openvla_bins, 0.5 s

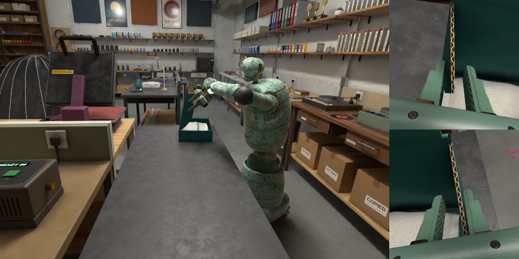R -42 -210 1665, -78 61 11, -14 -35 93, 25. L -28 -128 1422, -79 58 23, 6 -30 95, 26. Base. Camera 1349, 2 -95 -32

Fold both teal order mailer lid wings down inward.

130 131 120 128 126 132 66 128 126 137 128 126 131 66 128 128 128
